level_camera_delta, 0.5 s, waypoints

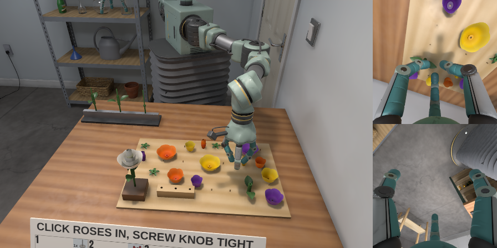R -443 328 1654, 0 100 0, 34 0 -94, 142, tips 0 -82 147, 71 41 147, -71 41 147. L 160 557 577, 2 100 -9, -73 8 68, 24, tips 0 20 146, 17 -10 147, -17 -10 147. Base. Camera 672, 0 58 81, 100 0 0

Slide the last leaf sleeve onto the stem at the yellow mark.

R500500500500500500500 L541531463499494499501t500499500i500500500m500500500 B500500500
